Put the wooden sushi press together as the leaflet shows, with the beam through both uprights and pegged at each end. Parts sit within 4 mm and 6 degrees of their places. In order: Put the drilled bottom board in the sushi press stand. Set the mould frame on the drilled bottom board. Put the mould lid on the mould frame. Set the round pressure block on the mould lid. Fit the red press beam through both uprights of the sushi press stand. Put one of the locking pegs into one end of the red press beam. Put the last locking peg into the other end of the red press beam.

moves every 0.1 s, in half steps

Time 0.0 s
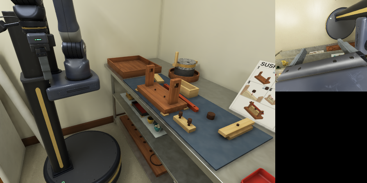C527 R428549375500600501445500584110e418460453

R501500502
B500497500
B500489500
B499477500
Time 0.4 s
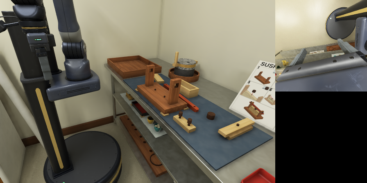C527 R430549373500600500445500584110e419460451

B499466500
B499457499
B498449499
B498441499
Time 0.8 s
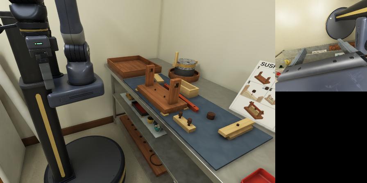C527 R438549359500600500445500584110e428460436

B498438500
B498435500
B498435499
B498435499
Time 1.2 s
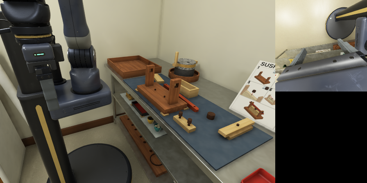C527 R455549331500600501446500584110e442460412

B498438500
B499444500
B499451499
B499459499
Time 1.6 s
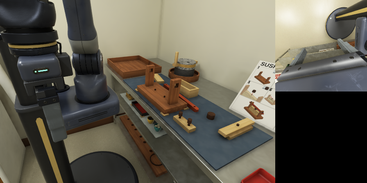C527 R467549311500600501446499584110e455460390

B499468500
B499479500
B499490500
hold
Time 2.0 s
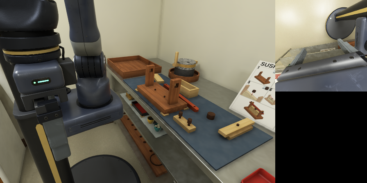C527 R471549304500600501446499584110e460460382

hold
hold
hold
R516502518500498500468
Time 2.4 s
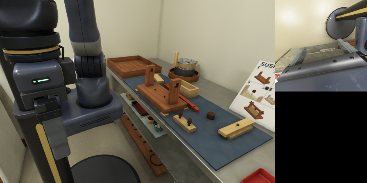C527 R471549305500600501446499584110e460460382

R532506540500494500500
R549508562500490500500
R562510575500488500500
R568510581500488500500
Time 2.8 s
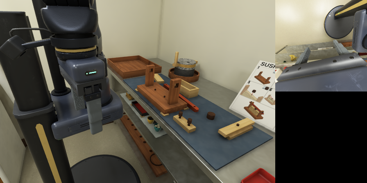C527 R482551318500600501440499580079e461458390

R571512584500486500500
R572512586500486500500
R573512588502486499500
R572512586501486497500
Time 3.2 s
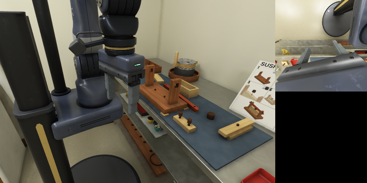C527 R497554337499600500431499573078e460457400

R571514584501486497500
R572514586502488499500
R571512584502488499500
R571512584502486499500
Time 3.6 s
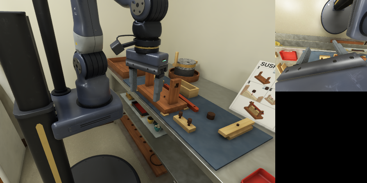C527 R512557355499600500425499566078e458457404

R572512586502486499500
R575514587501486497500
R571514584501486497500
R572514586502486499500
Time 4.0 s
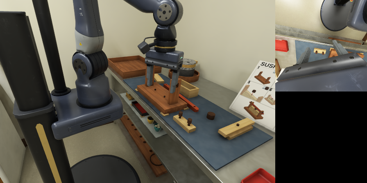C527 R527560374499600500418499557078e461457403

R575512587500486500500
R576512585500486500500
R574514585502486499500
R574514585502488499500
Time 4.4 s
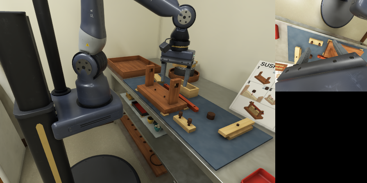C527 R543563392499600500413499548078e472458402

R574514585501488497500
R573512583501486497500
R574512585502486499500
R571514584502486499500
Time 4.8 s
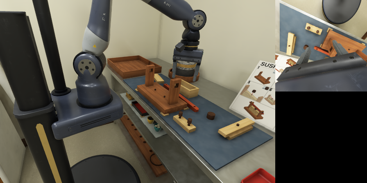C527 R558566411499600500408499539078e486461406

R574514585502486499500
R574512585502486499500
R572514586502486499500
R566514586501486497500
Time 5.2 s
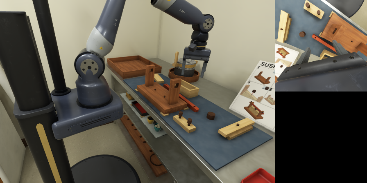C527 R574569429499600500404499529078e500468413

R561514590501486497500
R544514597500486500500
R523514604500484500500
R497514606502484499500
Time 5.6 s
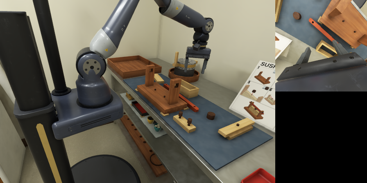C527 R582572451499600500402499518078e510476423

R475514605502486499500
R462512603502486499500
R457512600502486499500
R455512601502486499500
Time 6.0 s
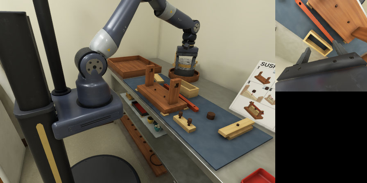C527 R573575473499600500400499508078e509479433

R454512599500486500500
R454512599500486500500
R454512599502486499500
R452512600502486499500
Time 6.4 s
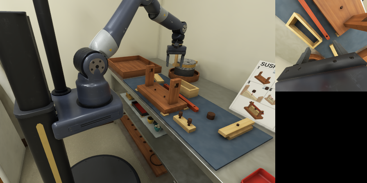C527 R564578495499600500400499497078e506482444

R454510599500486500500
R456512598500488500500
R456516598502488499500
R456528592502488499500
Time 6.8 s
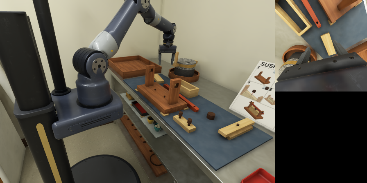C527 R554582517500600499401500488078e504489456

R460540584500488500500
R468554569501490502500
R476564554503492501500
R484572535502494499500
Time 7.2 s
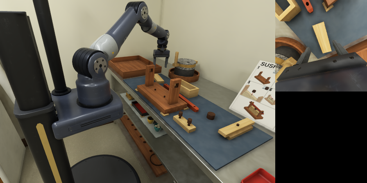C527 R548594531499600499402499481078e503500467

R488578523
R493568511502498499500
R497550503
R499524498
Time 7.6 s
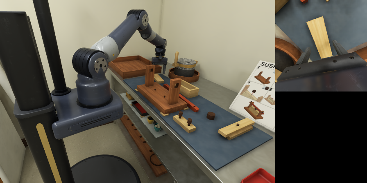C527 R546608534499600500402499479078e504509472

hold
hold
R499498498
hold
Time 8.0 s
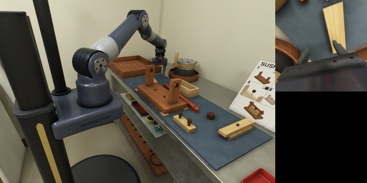C527 R546608534499600500402499479078e505509472

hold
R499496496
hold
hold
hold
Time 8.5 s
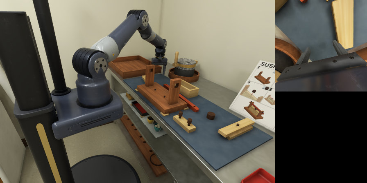C527 R546608534499600500402499479078e504509472

R484494488
R468488479
R448482470500498500500
R433480463
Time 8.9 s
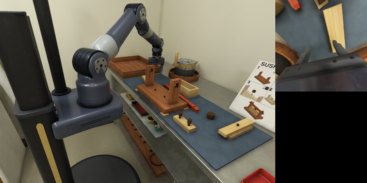C527 R538606529499600500402499479078e501502470

R428482460
R435490462
R456508474
R479520486
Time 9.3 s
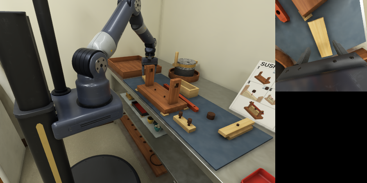C527 R527606523500600500402500479078e494492467

R492516494
R497504497500498500500
R499498498
hold
R501500497
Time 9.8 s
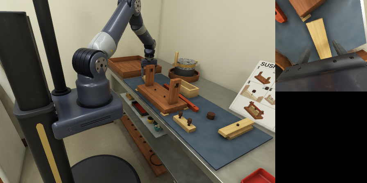C527 R526607523500600500402500478078e494493467

R499510498
R499522498
R499530496
R499532496
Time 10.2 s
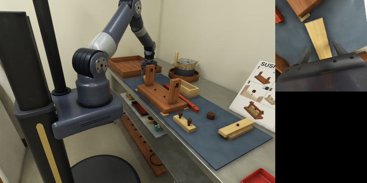C527 R526612522500600499402499478078e495495469

R499528498
R499522498
R499512498
hold
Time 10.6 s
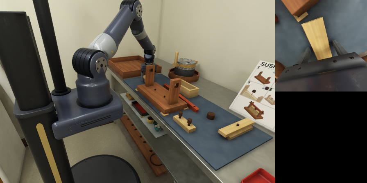C527 R526617523500600500402499478078e496498471

hold
R499498498500500500460
R499498498500500500460
R499498498500500500460
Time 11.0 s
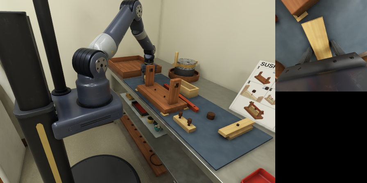C527 R526617523500600499402499478064e496498471

R501498496500500500460
R501498496500500500460
R499498498500500500490
R499498498500500500490
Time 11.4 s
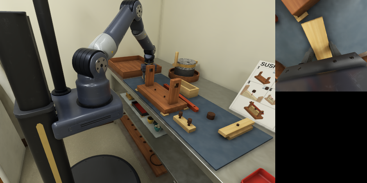C527 R526617523500600499402499478053e496498471

R499498498500500500490
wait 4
R499476498
R501452496
R504430492
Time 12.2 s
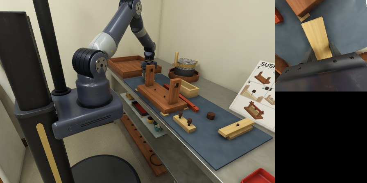C527 R526611522500600499402499478053e495496469

R510420486
R520416477500498500500
R529424465500496500500
R542438453500492500500
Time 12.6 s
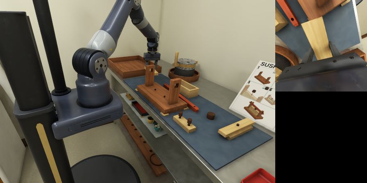C527 R531594517500600500403500476053e494486461

R552452441500492500500
R564470431500490500500
R570486425500490500500
R573500420500490500500
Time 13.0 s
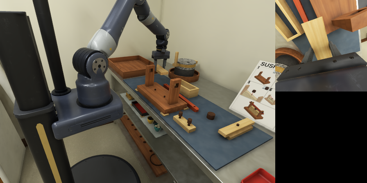C527 R545589502499600500405499469053e498482452

R573508420499490498500
R573512420499488498500
R571514420500488500500
R565514414500490500500
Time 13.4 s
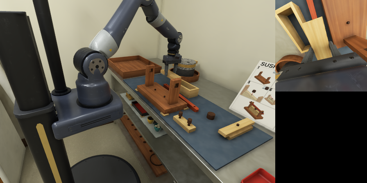C527 R559591488499600500408499461053e507482444

R549516411499490498500
R506518410499492498500
R462518416499494498500
R429514430500496500500
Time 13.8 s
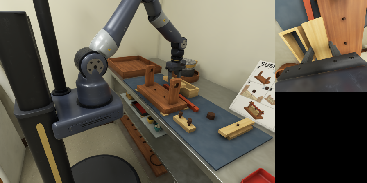C527 R561596469500600500410500456053e509479436

R413512446
R409514454
R415518458
R445528472
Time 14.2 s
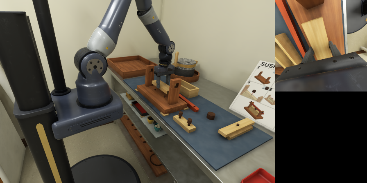C527 R543599458500600500411500455053e501472432

R472532486500500500500
R490522495
hold
R499500498
hold
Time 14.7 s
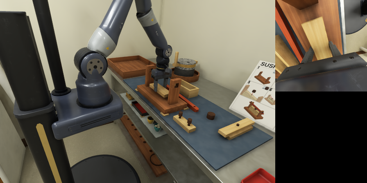C527 R540604456500600500411500455053e502473432

hold
R499504498
R499512498
R499514498
R499512498
